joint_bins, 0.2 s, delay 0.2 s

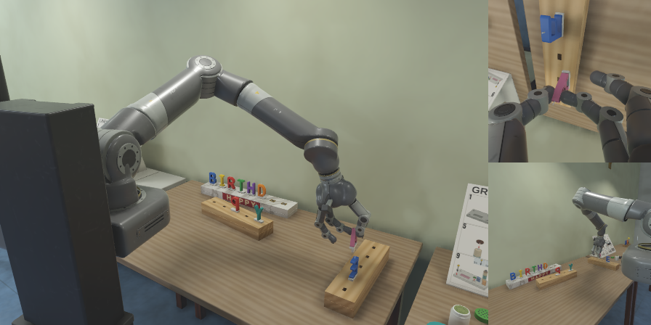R joints 2 66 -65 105 -78 -55 6, 466 -482 144, 17 -29 -94, 16 95 -27, 6, tips 0 -33 177, 30 39 178, 0 -4 169, -30 38 178. Torso joints 853. Camera -528 -602 680, 86 39 -32, 41 -91 -2

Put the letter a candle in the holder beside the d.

115 123 131 130 132 125 105 0 128 128 128 128 128 128 128 128 128 128 128 128 128
